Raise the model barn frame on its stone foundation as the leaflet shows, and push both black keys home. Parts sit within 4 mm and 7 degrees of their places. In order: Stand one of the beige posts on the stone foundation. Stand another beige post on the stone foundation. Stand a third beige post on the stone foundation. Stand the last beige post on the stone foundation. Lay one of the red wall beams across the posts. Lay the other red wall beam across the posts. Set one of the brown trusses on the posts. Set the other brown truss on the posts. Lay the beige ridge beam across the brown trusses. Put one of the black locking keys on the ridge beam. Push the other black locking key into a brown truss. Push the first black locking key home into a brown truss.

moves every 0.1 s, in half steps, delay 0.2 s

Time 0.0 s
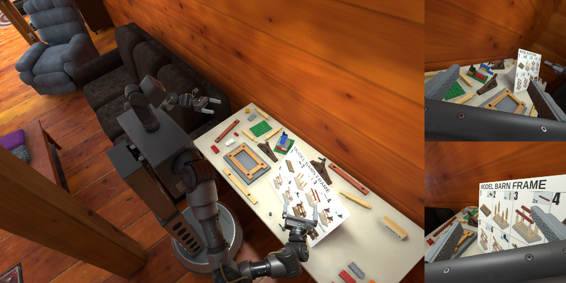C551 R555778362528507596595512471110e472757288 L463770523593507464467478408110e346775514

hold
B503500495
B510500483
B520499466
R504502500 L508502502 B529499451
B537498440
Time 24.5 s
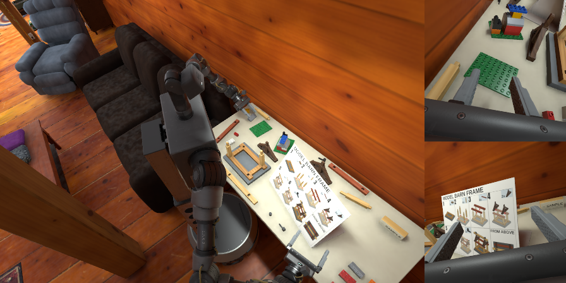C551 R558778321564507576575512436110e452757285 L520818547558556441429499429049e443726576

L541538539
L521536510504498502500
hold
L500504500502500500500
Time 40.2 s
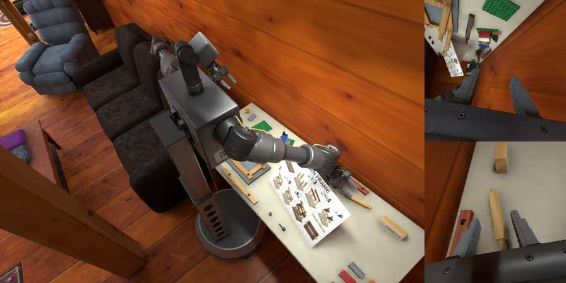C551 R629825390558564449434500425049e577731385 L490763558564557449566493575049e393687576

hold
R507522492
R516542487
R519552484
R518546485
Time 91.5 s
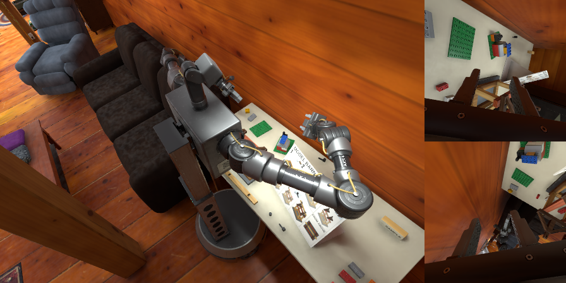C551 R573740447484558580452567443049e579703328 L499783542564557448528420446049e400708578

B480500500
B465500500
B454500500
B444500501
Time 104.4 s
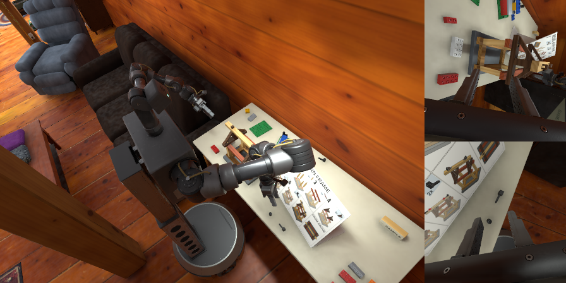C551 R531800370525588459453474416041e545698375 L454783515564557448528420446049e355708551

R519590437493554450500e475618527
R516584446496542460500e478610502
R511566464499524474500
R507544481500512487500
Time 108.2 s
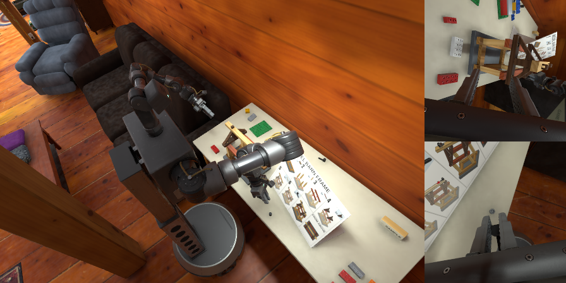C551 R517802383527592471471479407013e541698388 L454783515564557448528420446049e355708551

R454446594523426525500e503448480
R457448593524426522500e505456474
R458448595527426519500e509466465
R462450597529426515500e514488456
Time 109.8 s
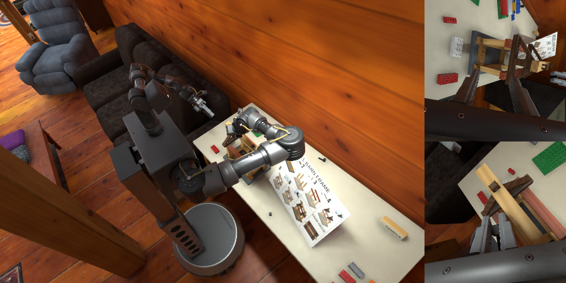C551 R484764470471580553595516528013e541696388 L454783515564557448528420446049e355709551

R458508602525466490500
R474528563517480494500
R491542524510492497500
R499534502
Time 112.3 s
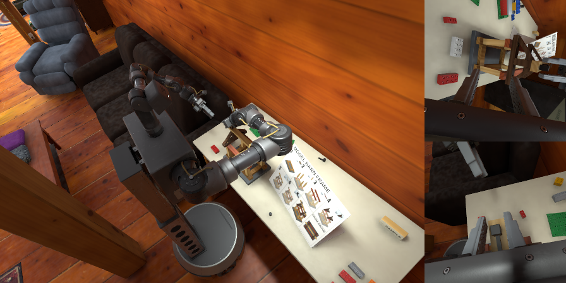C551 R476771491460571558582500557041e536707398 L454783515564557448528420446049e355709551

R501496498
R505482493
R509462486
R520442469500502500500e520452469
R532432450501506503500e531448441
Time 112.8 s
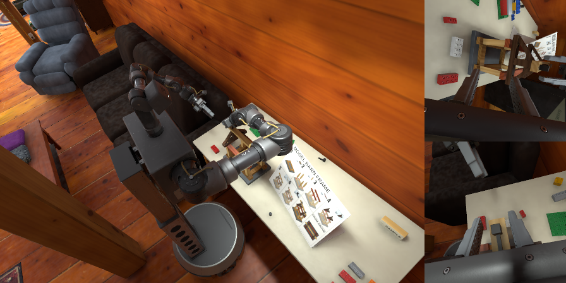C551 R477769490460571558582500557041e537705396 L454783515564557448528420446049e355709551

R545452425503510503500
R556482406505514504500
R563504395504516506500
R565510394504518506500
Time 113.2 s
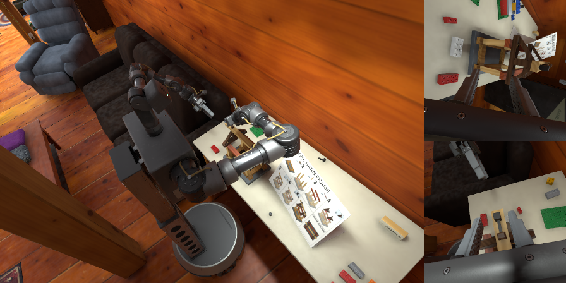C551 R484758478463569561585500552041e544698380 L453783516564557448528420446049e355708551

R563512395504520506500e520520360
R562514397504520506500e508522358
R562518397504520506500e497526354
R563522395506520507500e484524353
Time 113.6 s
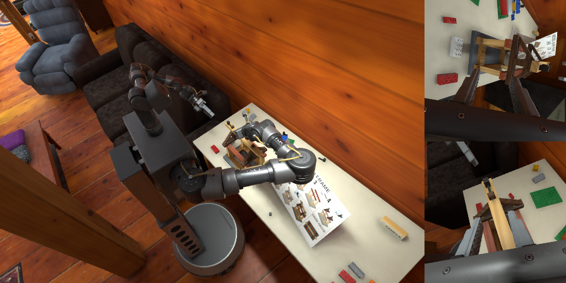C551 R497760457469566569592502540041e548703351 L454783515564557448528420446049e355708551

R563526395506520507500e472522357
R562524397506520507500e461520359
R559526400504518506500
R559530400504516506500
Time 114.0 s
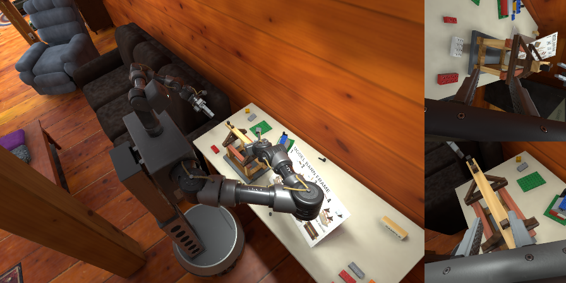C551 R510764435476562575596505527041e543708321 L454783515564557448528420446049e355708551

R559528405504514506500
R554528411502512505500
R540524432503508503500
R528518453501506503500
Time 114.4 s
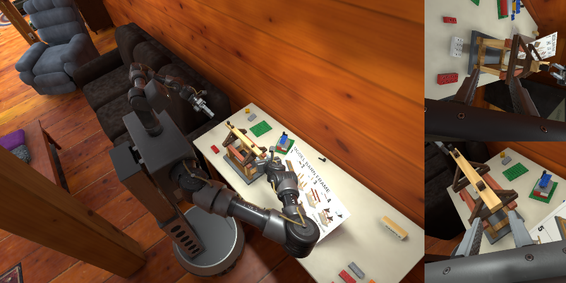C551 R522770415482558579598508516041e532710298 L453783515564557448528420446049e355708551

R515510478
hold
R500500500500500500500
hold
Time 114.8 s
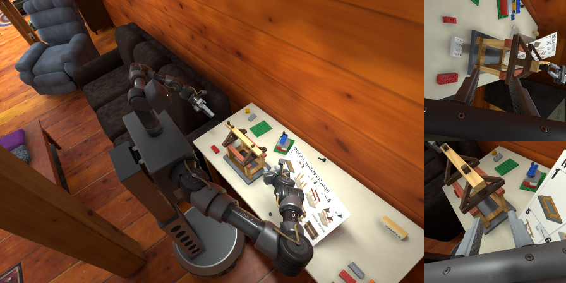C551 R527773407484557580599510512041e528710293 L454783515564557448528420446049e355708551

hold
B502500505
B508500518
B517501536
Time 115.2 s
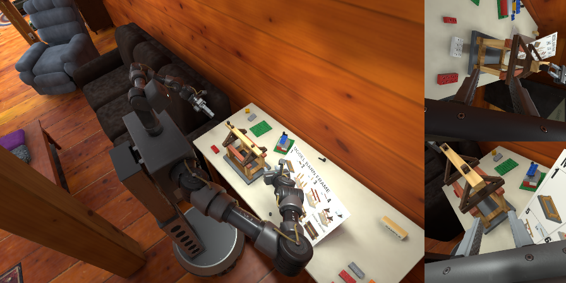C551 R527773407484557580599510512041e528710293 L453783515564557448528420446049e355708551

R502502507 L500502504 B524501552
L501504507 B528501561
R501502507 B529502563
B526501558
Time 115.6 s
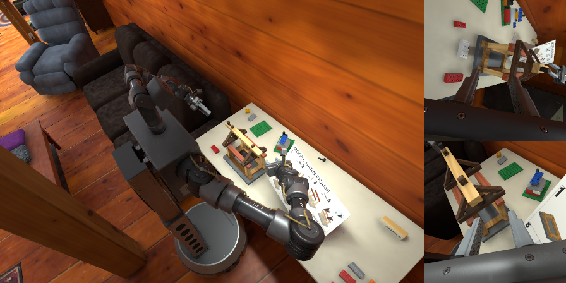C551 R532773425475557578597510524041e549710316 L446783524569557456534421450049e341708548

B520501546
B512500526
hold
R500498493 L502498494
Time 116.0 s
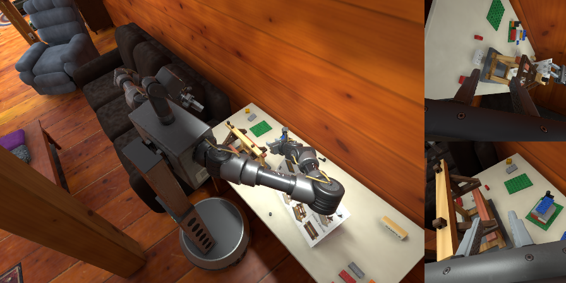C551 R534773451463558573592510538041e566710342 L434783535575557467541420456049e329708543

L502498497
hold
hold
hold
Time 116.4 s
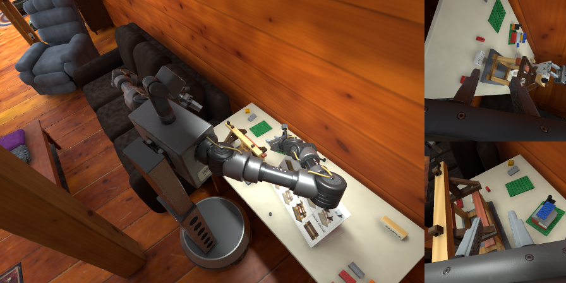C551 R534773451463557573592510539041e566710342 L434783535575557468542420456049e329708543

R500500500 L500500500
hold
hold
hold
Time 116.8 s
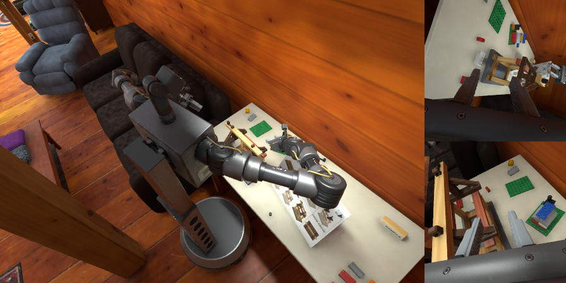C551 R534773451463557573592510539041e566710342 L434783536575557468542420456049e329708543

hold
L500504500
R500498500e500504497 L500508500e500508500
Re498510496 L500516500e500518500
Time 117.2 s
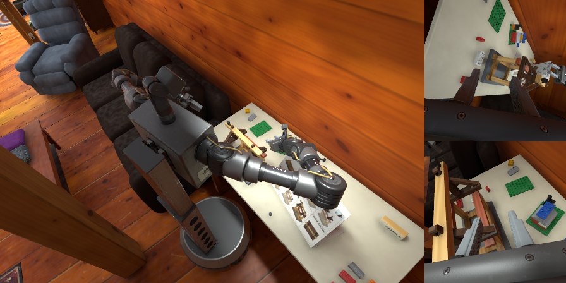C551 R534773451463557573592510539041e566710342 L434783535575557468542420456049e329708543

Re499514494 L500524500e498526499
Re498518493 L500530500e497530500
Re499522492 L500534500e500536500
Re499524492 L500536500e498538499
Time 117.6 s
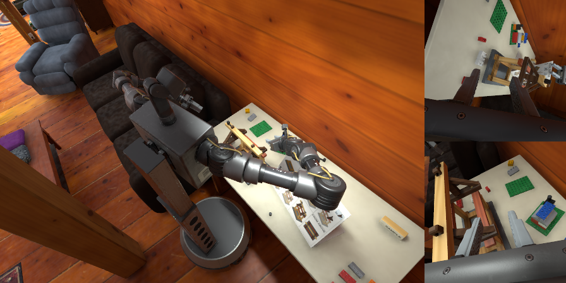C551 R534773451463557573592510539041e566712341 L434787535575557468542420456049e329713543

Re498526493 L500540500e500542500
Re498526493 L500542500e500542500
Re499524494 L500542500e502540501
Re499526494 L500542500e500542500
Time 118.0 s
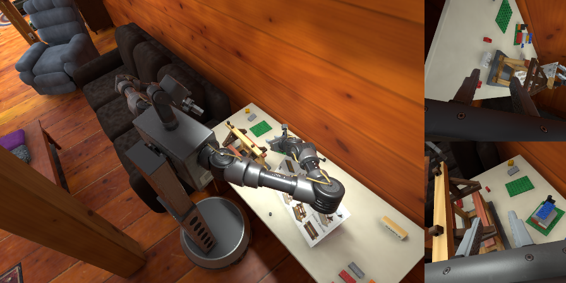C551 R534773451463557573592510539041e565718339 L434795535575557468542420456049e329721543

Re499526494 L500536500e498540499
Re498524496 L498532499e498534499
Re500518497 L500526500e500526500
R500500500e498512499 L500520500e500518500
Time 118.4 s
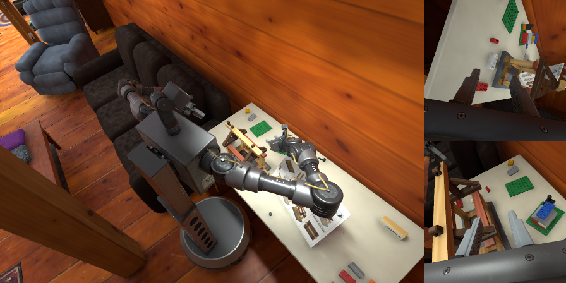C551 R534773451463557573592510539041e565723338 L434803535575557468542420456049e329729543

R500502500e500508500 L500512500e500514500
Le500506500
hold
hold
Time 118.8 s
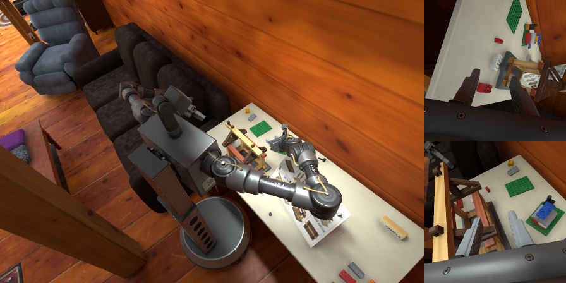C551 R534773451463557573592510539041e565725338 L434806535575557468542420456049e329732543

hold
R518502506500498497500
R541502512499494492500
R568502523500486483500
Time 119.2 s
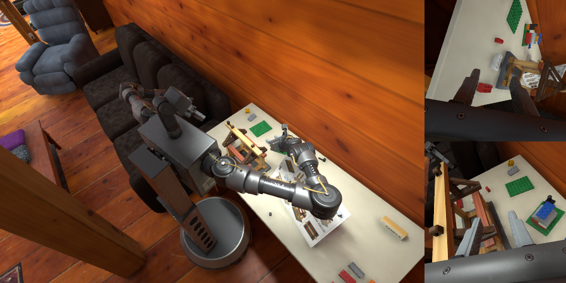C551 R535773451463558573592509539041e565725338 L434806535575557468542420456049e329732543

R590506529499482474500
R608510535499478464500
R619514538496478455500
R625520540494482444500e522472571
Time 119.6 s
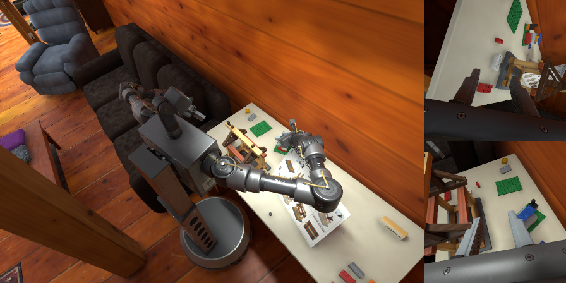C551 R552774457465564568586494550041e568723347 L434806535575557468542420456049e329732543

R620526539493488435500e516470566
R610536533488498429500
R595546525480508426500
R576548511471514429500
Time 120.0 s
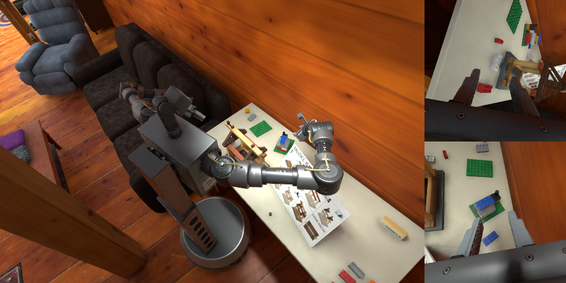C551 R577780465489578562572463559041e572718361 L434807535575557468542420456049e329732543

R564554497461518432500
R552554486452518440500
R547554480445516447500
R547558473435510457500
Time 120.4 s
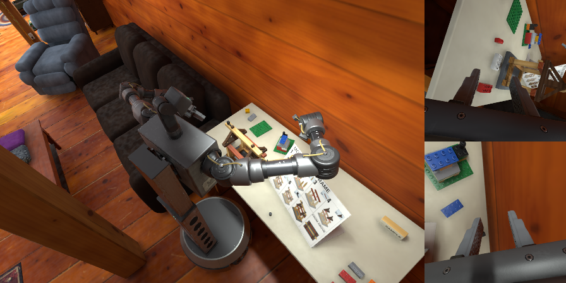C551 R590790465532586540557449564041e573715378 L434806535575557468542420456049e329732543

R548568468428506469500e466494664
R551582461429500485500e460512649
R556592457433496493500
R555598456446494503500
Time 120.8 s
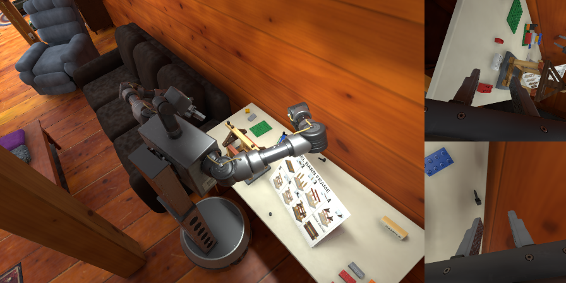C551 R600804459552585498550472582041e568714409 L434806536575557468542420456049e329732543

R549592464462494504500
R533576475478496503500
R518558486489498502500
R508532493
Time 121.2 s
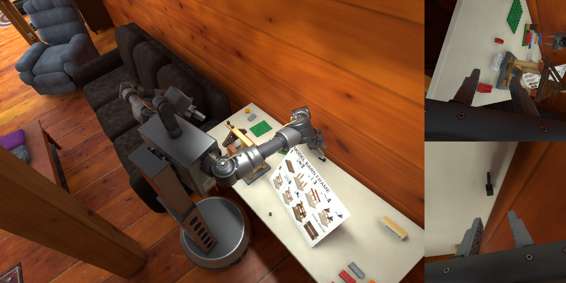C551 R610822452551582475547498588041e561729423 L434806535575557468542420456049e329732543

hold
R500502500
hold
hold
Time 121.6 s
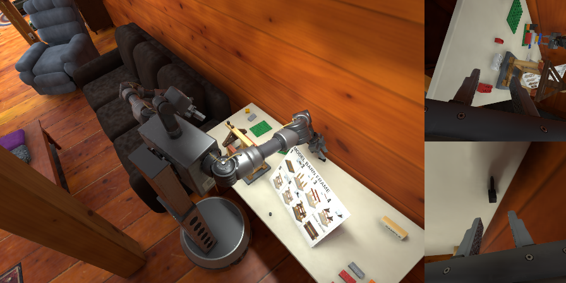C551 R611826451551582473547500588041e560732425 L434806535575557468542420456049e329732543

hold
R504520498500502500500
R509542494500506500500
R512554491
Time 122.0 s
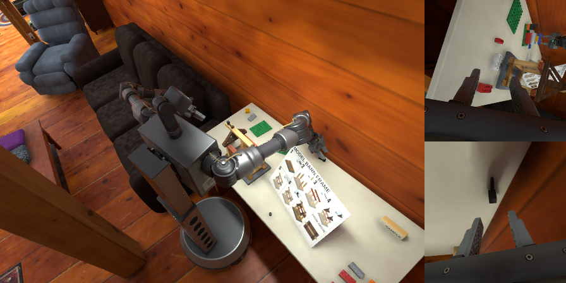C551 R611827451550582473548500588041e560733425 L434806535575557468542420456049e329732543

R513550492
R510540493
R508528496
R504514498
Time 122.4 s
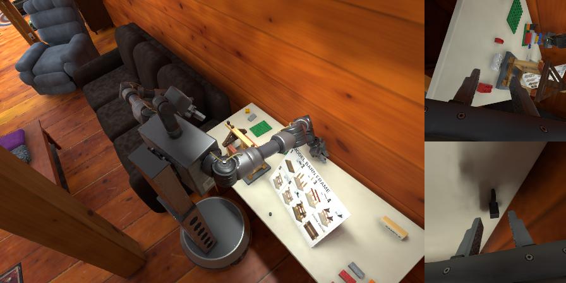C551 R614837450550582472550500587041e557743427 L434806535575557468542420456049e329732543

hold
hold
R500500500500500500460
hold
hold
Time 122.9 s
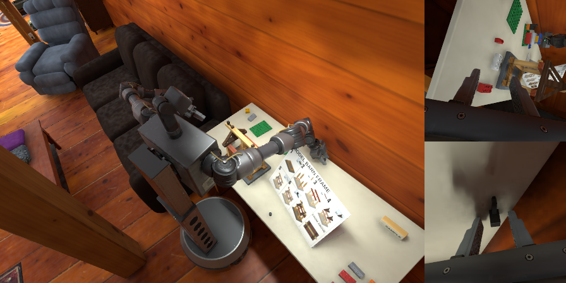C551 R614839450550582472549500587041e556744428 L434806535575557468542420456049e329732543

hold
hold
hold
hold
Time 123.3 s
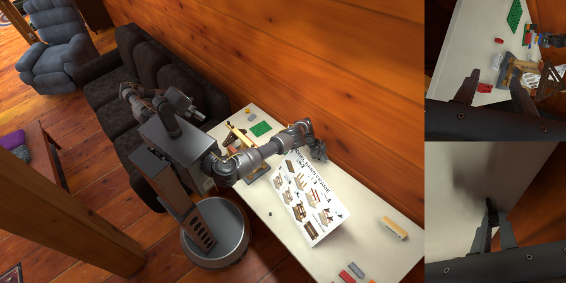C551 R614839450550582472549500587013e556745428 L434806535575557468542420456049e329732543

hold
R501476498
R500450497
R492418494
R477398488
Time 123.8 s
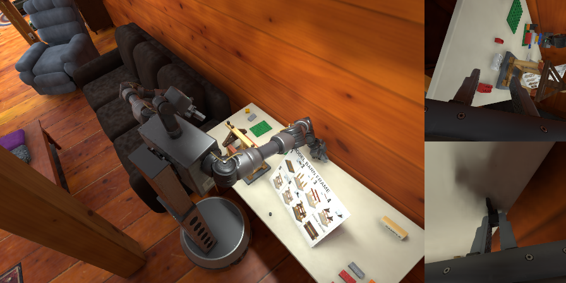C551 R614833449550582472549500587013e558740426 L434806535575557468542420456049e329732543

R465382480500502500500
R455380474499506502500e522398457
R444378471500510503500e509386472
R437380471502514504500e494374481 L501498498500502500492
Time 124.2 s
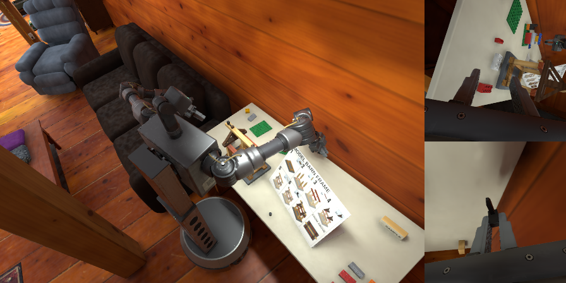C551 R608812446550582472550499587013e564721417 L434806535575557468542420456049e329732543

R431386472502518504500e480374490 L509484492504506498500
R425386477502520504500e463368500 L520464480512514494500
R415392480499522504500e450374510 L534440463523530489500
R407398484499524504500e439382515 L547422450533544485500
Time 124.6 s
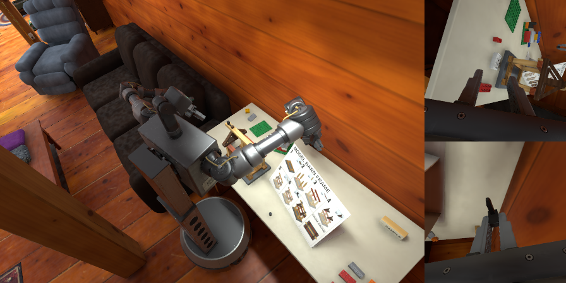C551 R592786440544584468560498580013e561695414 L436802533575557466536422449041e329732544

R398412487498524503500e437398515 L554412443540554480500
R388426487498522503500e434412519 L557412440543560475500
R376440486497522500500e440428518 L557414440543562472500
R371454482497520500500e433436523 L555422441540562470500
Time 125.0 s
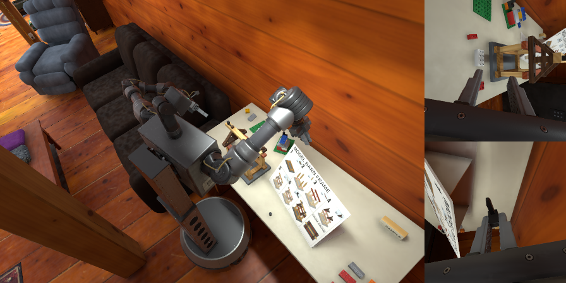C551 R574770438539584463570499571013e549674417 L446786523569558456505435424041e337729549

R367468479496520499500e435446527 L557424440539564467500
R368478477496518499500e443460527 L558428438538564466500
R363486477496516499500 L564428433536564464500
R367494474496514499500 L568430431533560465500
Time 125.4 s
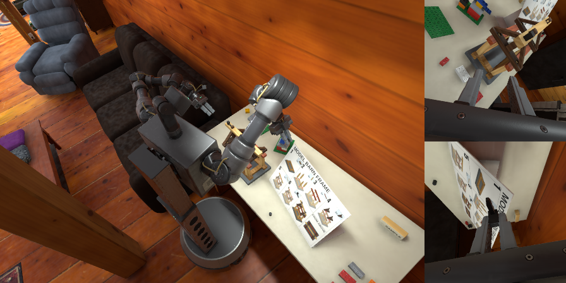C551 R548763434535583456579499561013e536662421 L457771510559557443456464418041e353724556

R373504476 L571434428529554467500
R385516477 L568446431525548469500e612464513
R426534486 L551482448515532479500e584484507
R466546495 L528514469505516489500e549506501
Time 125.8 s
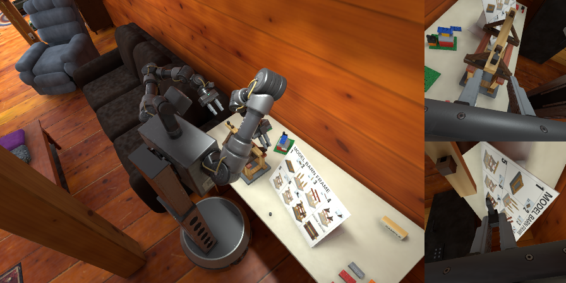C551 R523763429533582453582499557013e528661429 L472757496548558434422495438041e377717561

R490536500 L512520487501504496500
L504510498
L498500499
hold
